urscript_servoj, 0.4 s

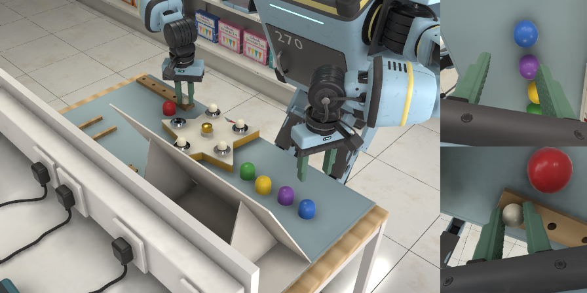R joints 129 55 -119 135 -97 71 42, 356 -225 36, 0 1 -100, 60 -80 -1, 22. L joints 126 61 -99 120 94 -87 -54, 432 283 118, 0 0 -100, 92 -39 1, 51. Torso joints 416. Base. Camera 1117 694 809, -55 -56 -62, -71 71 -1
servoj([2.2512, 0.9513, -2.0740, 2.3503, -1.6928, 1.2444, 0.7404]) # right
rq_move(204) # right
servoj([2.2064, 1.0677, -1.7354, 2.0970, 1.6451, -1.5210, -0.9492]) # left
rq_move(136) # left
set_torso([0.416])
set_base([0.000, 0.000, 0.0000])

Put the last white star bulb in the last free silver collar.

servoj([2.2959, 0.9495, -2.0594, 2.3513, -1.6343, 1.2637, 0.5800]) # right
rq_move(213) # right
